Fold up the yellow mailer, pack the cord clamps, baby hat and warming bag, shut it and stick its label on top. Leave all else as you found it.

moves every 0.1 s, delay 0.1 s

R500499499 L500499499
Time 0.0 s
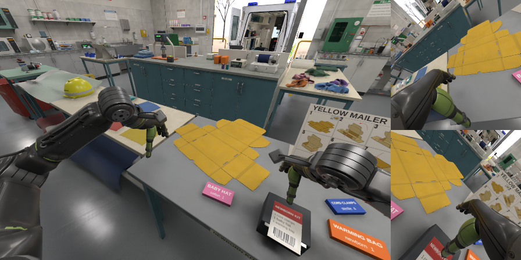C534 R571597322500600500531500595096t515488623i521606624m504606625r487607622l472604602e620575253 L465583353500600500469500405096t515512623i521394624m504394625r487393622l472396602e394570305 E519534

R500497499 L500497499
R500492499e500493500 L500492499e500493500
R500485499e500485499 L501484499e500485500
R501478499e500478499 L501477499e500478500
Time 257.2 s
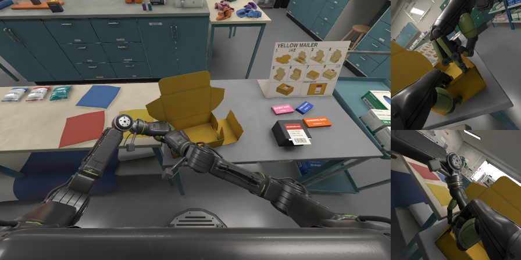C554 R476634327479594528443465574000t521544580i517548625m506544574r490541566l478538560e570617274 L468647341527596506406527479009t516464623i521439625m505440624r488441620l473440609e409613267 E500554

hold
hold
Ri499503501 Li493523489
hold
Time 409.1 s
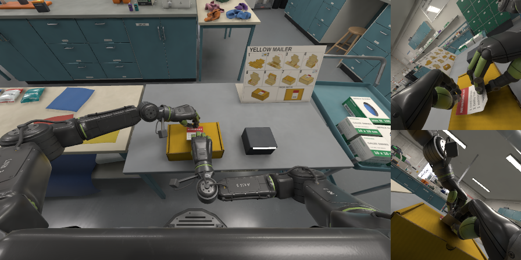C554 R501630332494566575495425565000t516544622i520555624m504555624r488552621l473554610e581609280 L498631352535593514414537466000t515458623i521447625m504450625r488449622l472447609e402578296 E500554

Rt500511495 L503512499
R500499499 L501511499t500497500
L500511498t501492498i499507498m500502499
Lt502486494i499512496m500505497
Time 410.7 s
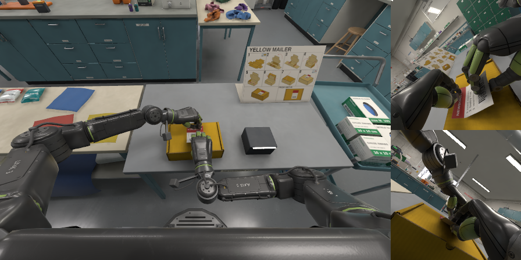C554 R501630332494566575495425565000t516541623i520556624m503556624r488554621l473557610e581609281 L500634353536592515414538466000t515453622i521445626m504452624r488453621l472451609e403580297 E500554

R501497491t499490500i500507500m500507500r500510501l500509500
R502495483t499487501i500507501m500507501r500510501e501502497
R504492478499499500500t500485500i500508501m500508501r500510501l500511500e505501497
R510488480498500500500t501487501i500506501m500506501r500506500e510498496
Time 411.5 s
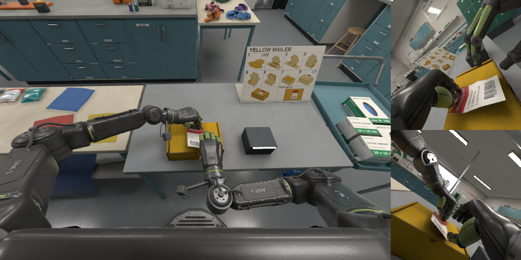C554 R512621324495571570495430571036t515521624i521572625m504572625r488572622l473574610e592605278 L500634352535592515414538466000t515453622i521445626m504451625r488453621l472451609e403580297 E500554

R540483516493498500500t500494500i500506500m500506500r500507500l500507499e543465500 L500491488499504501500
R542484519492498499500e545460495 L500492486500505500500t501497499m501500499r500496500l500497500
R543484519492498499500t500493500i500507500m500507500r500507500l499507500e544456490 L500499487500505500500t501495499i500506498l500496500
R543485520493498499500l500504500e541454486 L500505492t501494498i500507498m500501499
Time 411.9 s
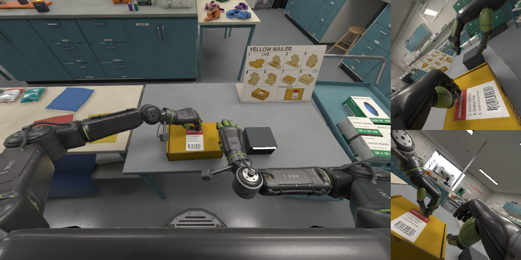C554 R529615331494579561492439579049t515515624i521578625m504579625r488579622l473582609e610589276 L499632347535593512412537471000t515455623i521446626m504451625r488450621l473449609e401579295 E500554

R543486521493498499500t500493500i500507500m500507500r500507500l500506500e537454482 L500509497t501493497i499508497
R542486522492498499500 L500510500t501493497m500502499
R542486522492497499500t500493500i500507500m500507500r500507500l500506499 L499509500t501492497i499509497
R543486522492497499500 Lt501491496i499510496
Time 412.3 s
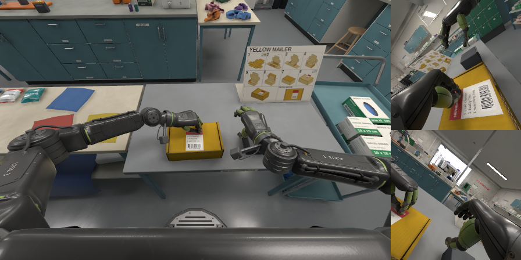C553 R548609341493586551488448585064t515508624i521586625m504586625r488587622l473589609e624570268 L500634347536592512412538472000t516453622i521445626m504451624r488449621l473447609e401581295 E500554

R533488518494498500500 L499503497t501491496i499511496m500502499
R515493509 L499494494499501501500t501490496m500503499
Rl500499500 L500490487499504500500t502489495i499512495
L500490481500505500500t502488494
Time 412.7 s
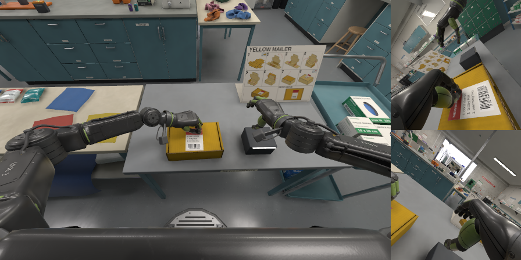C554 R556606345492588546486453587070t515504624i521589625m504589625r488590622l473591608e628563262 L500632344536593510411537474000t515453622i522446626m504451624r488449621l472447609e400580294 E500554

R499499497l500499501 L500498480500505500500t502486494i498512495m501503498
Rl500499501 L500505488t502486494i498513495m501504498
L500509496t502486494e502504499
Rl500501500 L500510499e503504500
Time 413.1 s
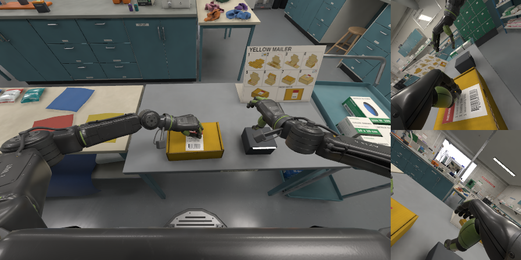C554 R557606345493588547486453587070t515504624i521589625m504589625r488590622l473590609e628563262 L500634339536593509410537478000t515452622i522446626m504451624r488449621l473447609e399581293 E500554

L499508500
L498507499t501493497i498509496m500501500
L498502497t502487494i498512495m500503499
L498493494499501501500t502486493i498513494
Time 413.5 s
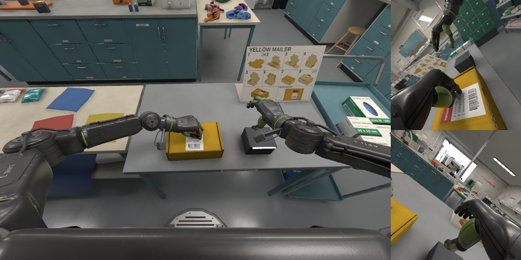C554 R556607346493588547486453587070t515504624i521589625m504589625r488590622l473590609e628563262 L500634340536593510410538478000t515452622i522446626m504451624r488449621l473447609e399581293 E500554

L500489486500503500500
L501490477500505500500
L500497476500505500500
L500504485500503500500
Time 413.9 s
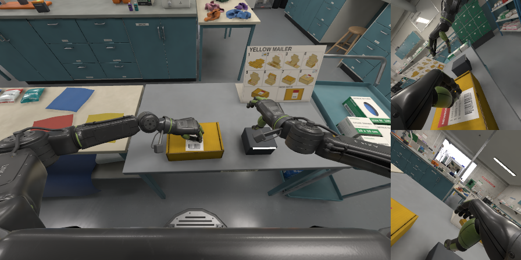C554 R556607345493588547486453587070t515504624i521589625m504589625r488590622l473590609e628563262 L500631332536593507409537483000t515451622i523446626m504451624r488449621l472447609e396579292 E500554

L500510494
L500512498
L499509499t502490496i498511496m500503499
Lt500499499i498506498m500500501
